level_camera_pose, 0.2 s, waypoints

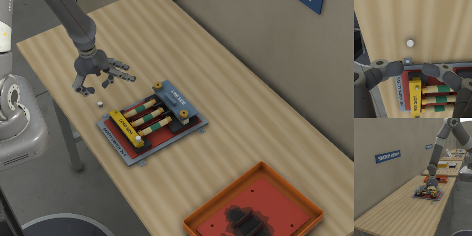R -325 1335 1306, 5 100 2, 87 -5 49, 28, tips 0 -27 158, 30 124 157, 0 24 160, -30 121 160. Base. Camera 2293, -3 75 66, 100 4 0
R419834577505600502587495549028t500500500i500500500m500500500r500500500 B500500500

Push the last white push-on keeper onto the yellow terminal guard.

R417842579505600502587495549027t500500501r500503497
